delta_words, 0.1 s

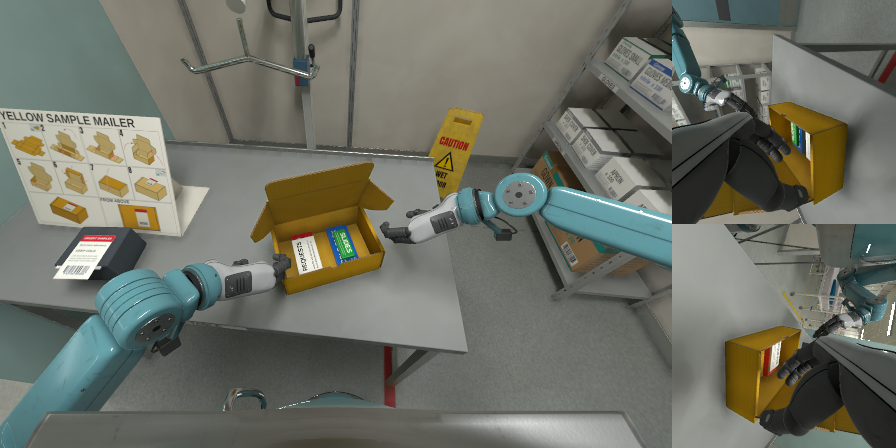R 140 450 356, -35 65 67, -83 12 -55, 46, tips 15 16 124, 21 77 126, 4 77 125. L -148 452 255, -12 66 75, -99 -11 -7, 46, tips 15 -17 124, 21 -77 125, 4 -77 125. Base. Head 0 52. Camera 1452, 0 79 62, 100 0 0

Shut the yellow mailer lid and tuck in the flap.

R left 15 up 12 away 26 cw 1 tipleft 1 close 7t501507500i500495500m500499500 L left 9 up 12 away 31 tipaway 0 close 5t500497500i500502500m500501500 B500500500
